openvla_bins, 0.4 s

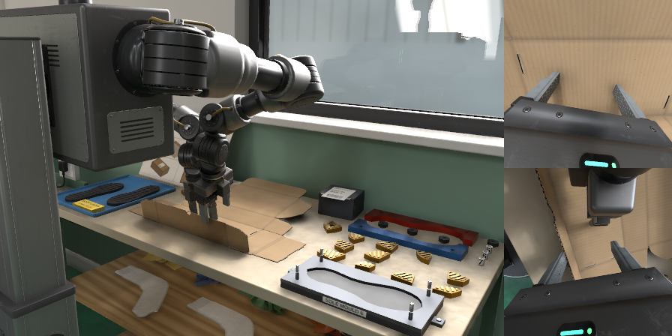R -102 119 1315, 1 80 60, 60 -48 64, 81. L -147 158 1438, 10 93 35, 63 21 -75, 100. Base. Camera 1346, 1 -97 -26

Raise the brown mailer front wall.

145 131 142 132 126 125 186 128 128 128 128 128 128 232 128 128 128
